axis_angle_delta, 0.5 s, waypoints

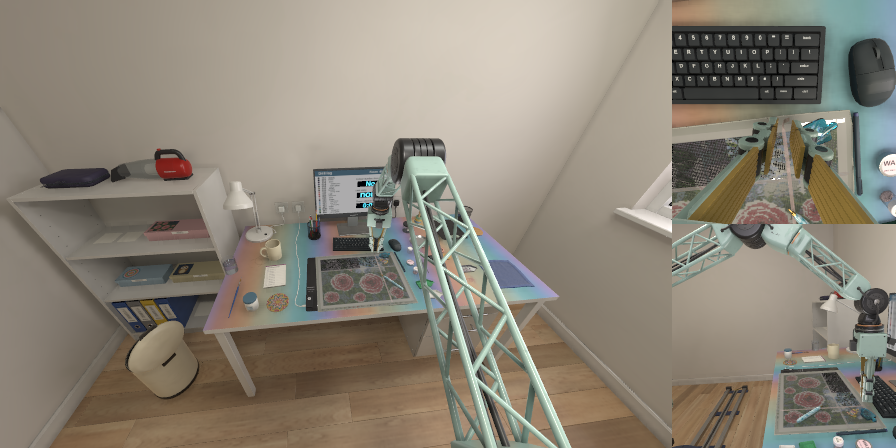R 1017 -122 797, 0 0 -100, -24 -97 0, 20. Base. Camera 68 201 1605, 83 -9 -55, -10 -99 0

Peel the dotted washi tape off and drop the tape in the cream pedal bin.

position: 0.0 0.0 -2.8; rotation: -0.01 -0.41 -0.91 0.7
